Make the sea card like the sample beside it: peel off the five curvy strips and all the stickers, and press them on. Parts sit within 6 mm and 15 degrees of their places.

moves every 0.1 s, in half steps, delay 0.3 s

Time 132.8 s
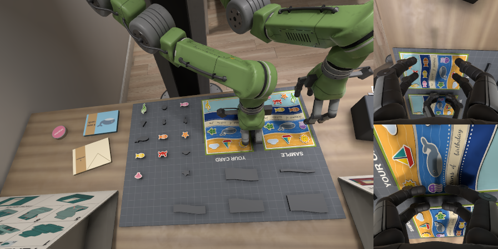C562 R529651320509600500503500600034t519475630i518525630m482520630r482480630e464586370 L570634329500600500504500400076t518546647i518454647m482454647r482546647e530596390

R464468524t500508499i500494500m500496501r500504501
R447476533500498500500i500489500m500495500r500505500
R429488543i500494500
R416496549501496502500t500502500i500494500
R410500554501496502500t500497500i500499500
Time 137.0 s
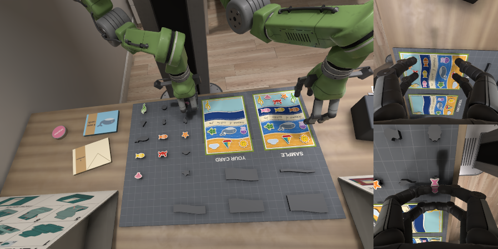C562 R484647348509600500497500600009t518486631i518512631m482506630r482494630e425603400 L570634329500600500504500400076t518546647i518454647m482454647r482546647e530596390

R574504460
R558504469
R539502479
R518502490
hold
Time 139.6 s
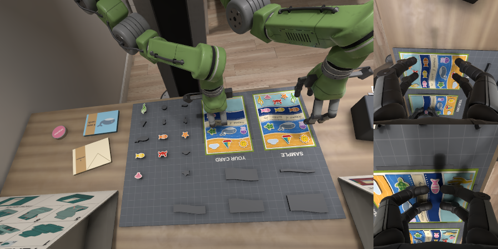C562 R505651336508600500496500600020t518481630i518517630m482515630r482485631e442600386 L570634329500600500504500400076t518546647i518454647m482454647r482546647e530596390

R461468480t500504499
R444478470i500497500
R427488461
R412496452t500501500
R405500449
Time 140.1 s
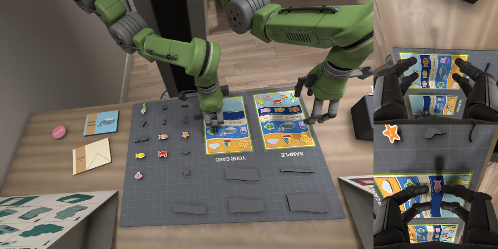C562 R499645333509600500496500600019t518482631i518518631m482516631r482484631e439599386 L570634329500600500504500400076t518546647i518454647m482454647r482546647e530596390

R405500449
R405498449
R406498448
R405500449
R405500449
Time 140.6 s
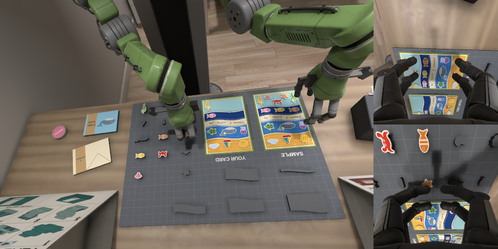C562 R476644321509600501496500600016t518484631i518516631m482516631r482484631e431599384 L570634329500600500504500400076t518546647i518454647m482454647r482546647e530596390

R412500452
R426500460498502501500
R444498470
R459498480
R477498488
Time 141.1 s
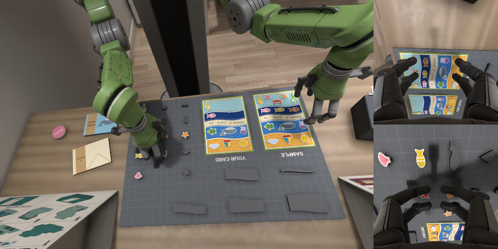C562 R453645307509600501496500600016t518484631i518516631m482516631r482484631e425597379 L570634329500600500504500400076t518546647i518454647m482454647r482546647e530596390

hold
hold
hold
R499512503
R499526503
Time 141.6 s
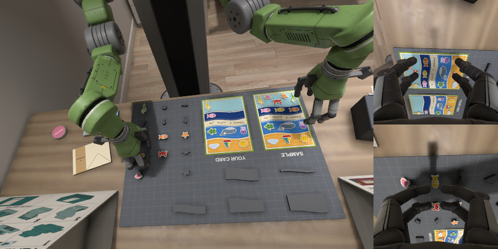C562 R446645303509600500497500600016t518484631i518516631m482516631r482484631e424596377 L570634329500600500504500400076t518546647i518454647m482454647r482546647e530596390

R499526503
R499518503
hold
R499502503
hold
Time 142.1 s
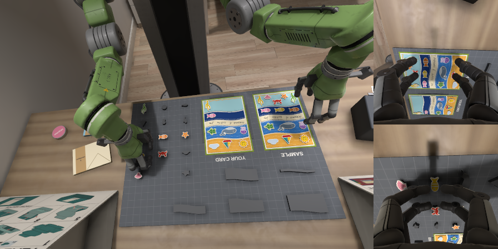C562 R446649303509600500497500600016t518484631i518516631m482516631r482484631e424598378 L570634329500600500504500400076t518546647i518454647m482454647r482546647e530596390

Rt500505500i500495500m500495500r500505500
hold
Rt500501500i500495500m500495500r500505500
R499500503t500498500i500495500m500495500r500505500
Ri500499500m500495500r500505500
Rt500499500m500495500r500505500
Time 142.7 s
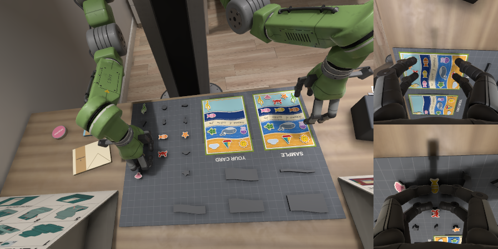C562 R446650303509600500497501600010t518486631i518512631m482512631r482488631e424598378 L570634329500600500504500400076t518546647i518454647m482454647r482546647e530596390

Rt500501500i500499500m500497500r500503500
Rt500504498i500496498m500498498r500502498
Rt500505498i500493497m500496497r500504497
hold
R498496501t500504498i500492496m500496497r500504497
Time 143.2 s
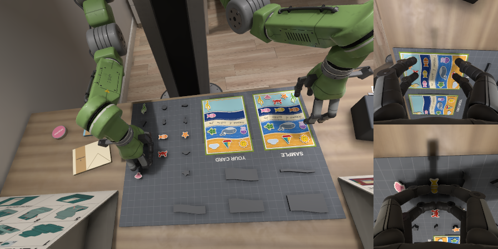C562 R446650303509600500497500600010t518485631i518511631m482507631r482493631e424598378 L570634329500600500504500400076t518546647i518454647m482454647r482546647e530596390

R498492501
R506484504t500507497i500489495m500493497r500506497
R517478510i500489494m500493496r500507496
R534478518
R550484526
R569490534
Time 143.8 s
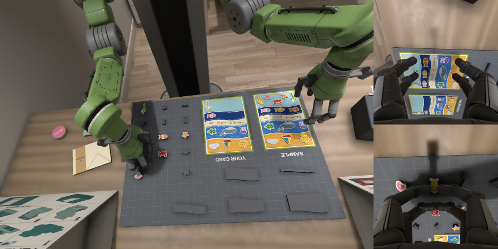C562 R447648303509600500497500600009t518485631i518511632m482506629r482494629e424598378 L570634329500600500504500400076t518546647i518454647m482454647r482546647e530596390

R583496541
R591500546
R594500547
R594498547
R594498547
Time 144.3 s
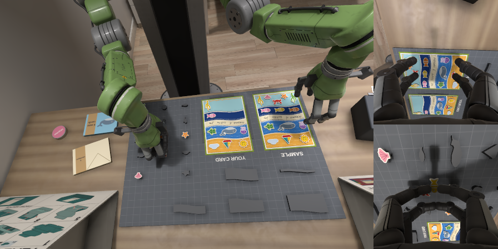C562 R464645311508600500497501600009t518485632i518510632m482506629r482494629e429598381 L570634329500600500504500400076t518546647i518454647m482454647r482546647e530596390

R593500545
R593500545
R594498547
R594500547
R586504544
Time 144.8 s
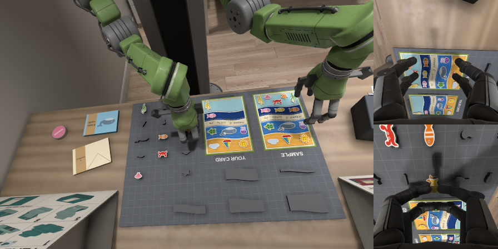C562 R489645323508600500497501600009t518485632i518510632m482506629r482494629e438599383 L570634329500600500504500400076t518546647i518454647m482454647r482546647e530596390

R575506538
R558504530
R540504522
R523502512
R507500506
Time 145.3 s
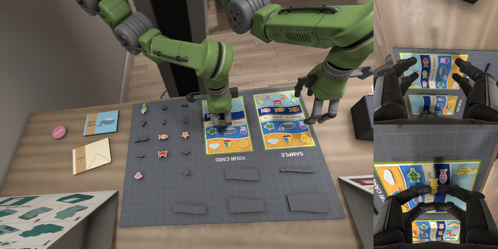C562 R511646334508600500497500600009t518485632i518510632m482506629r482494629e449597383 L570634329500600500504500400076t518546647i518454647m482454647r482546647e530596390

hold
hold
hold
hold
R499510503
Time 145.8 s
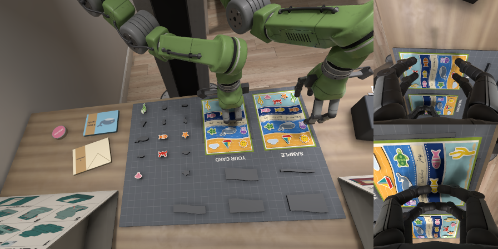C562 R516647336509600500497500600009t518485632i518510632m482506629r482494629e450597383 L570634329500600500504500400076t518546647i518454647m482454647r482546647e530596390

R497520503
R497526503
R497522503
R499514503
Rt500505497i500491495m500495497r500505497
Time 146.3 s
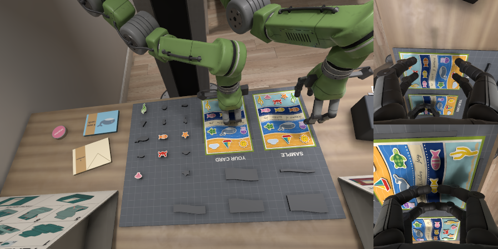C562 R516651336508600500497500600009t518485632i518510632m482506629r482494629e450598383 L570634329500600500504500400076t518546647i518454647m482454647r482546647e530596390

R499508503t500502499i500497499m500498499r500502499
R497506503t500500501i500500501m500501500r500499500
R497504503t500499501i500501501
Rt500498501i500502501m500502500r500498500
Rt500497501i500503501m500502500r500498500
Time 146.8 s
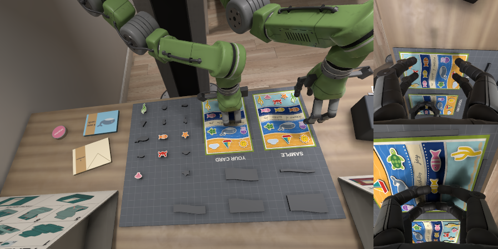C562 R516651336508600500497501600010t518485630i518511631m482506630r482493630e450599383 L570634329500600500504500400076t518546647i518454647m482454647r482546647e530596390

Rt500494501i500507501m500506500r500494500
Ri500507500m500508500r500493500
Rt500496501i500507501m500507501r500494501
R498502501i500505501r500496501
R498496501t500498501
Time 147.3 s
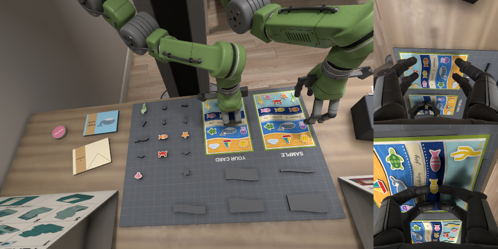C562 R516651336509600500497500600017t518482630i518515630m482512630r482488630e450599383 L570634329500600500504500400076t518546647i518454647m482454647r482546647e530596390

R496488502i500503501
R488476498i500500501
R478466494t500503500i500498500
R459470489t500504499e480488500 Le502502499
R440478482i500498499
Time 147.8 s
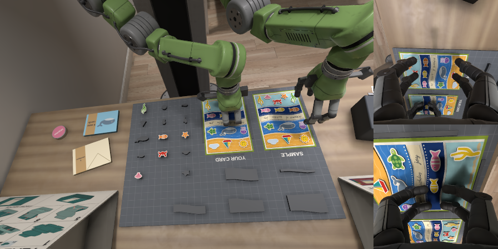C562 R515649336509600500497500600024t518479631i518519631m482516631r482484630e449598383 L570634329500600500504500400076t518546647i518454647m482454647r482546647e530596390

R423488476t500502500
R410496471
R402498468
R399500467
R399500467
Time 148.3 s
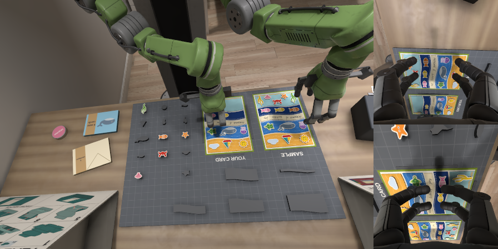C562 R499644331509600500497500600017t518484631i518517631m482516631r482484630e440598385 L570634329500600500504500400076t518546647i518454647m482454647r482546647e530597390

R402500468
R410500471
R420500475
R440500482
R458500488
